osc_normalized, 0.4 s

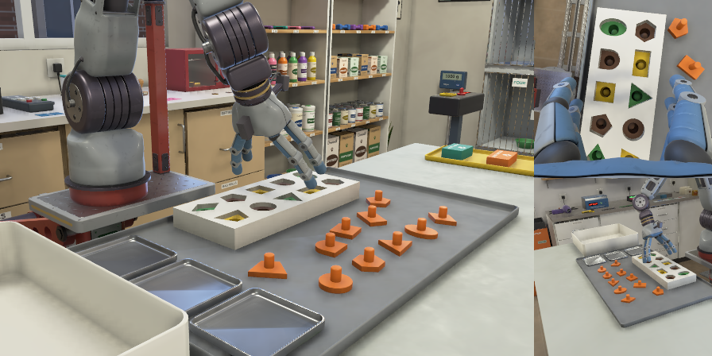R 694 89 89, -8 48 -87, 99 16 -1, 126, tips 18 -74 147, 18 74 147, -18 74 147, -18 -73 147. Base. Camera 1270 -583 318, -64 72 -27, 74 67 1

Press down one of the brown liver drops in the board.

[0.147, -0.232, -0.141, 0.016, -0.159, -0.027, -1.00, 0.000, 0.000, 0.000, 0.000, 0.000, 0.000, 0.000, 0.000, 0.000, 0.000, 0.000, 0.000, 0.000, 0.000, 0.000]
